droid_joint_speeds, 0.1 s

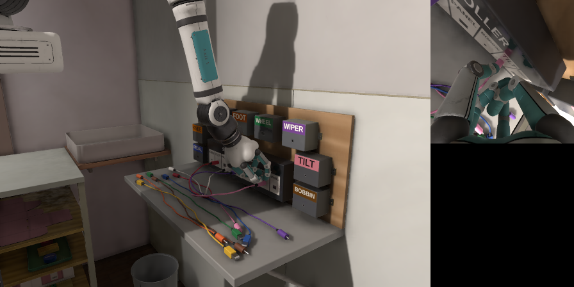R joints 18 69 99 -18 -24 96, 653 -160 97, 58 -6 -81, -10 -99 0, 21, tips 0 -22 149, -20 6 98, 9 20 147, -3 11 142, 9 3 130. Torso joints 970. Base. Camera 84 -833 415, 51 83 -24, 85 -53 -2

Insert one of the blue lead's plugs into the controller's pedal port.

[0.00, 0.00, 0.01, 0.01, -0.01, 0.03, 0.85, 0.000, 0.009, -0.005, 0.000, 0.000, 0.000, 0.000, 0.000, 0.000, -0.010, 0.003, 0.008, 0.000, 0.000, 0.000, 0.001, 0.000, 0.000, 0.00]
